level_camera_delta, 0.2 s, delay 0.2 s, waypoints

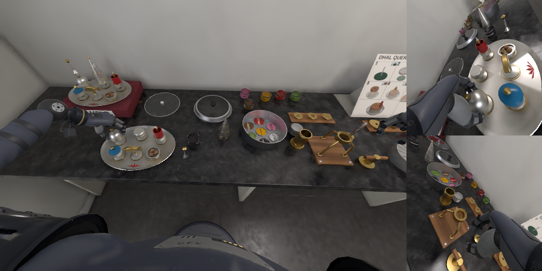R 651 429 305, 0 100 0, -45 0 89, 26, tips 15 26 125, 24 68 125, 6 67 126, -10 40 66, -21 39 59. L -399 546 404, -1 100 1, -83 -1 -56, 48, tips 15 -15 124, 24 -79 125, 6 -78 125, -10 -42 56, -22 -42 51. Base. Head 8 54. Camera 603, 0 81 59, 100 0 0

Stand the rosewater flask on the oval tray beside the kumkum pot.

R500500500500500500501t500499500i500501501r500500500l500500500 L500500500500500499511t500506500i500494500m500494500r500500500l500500500 B500500499 E498500
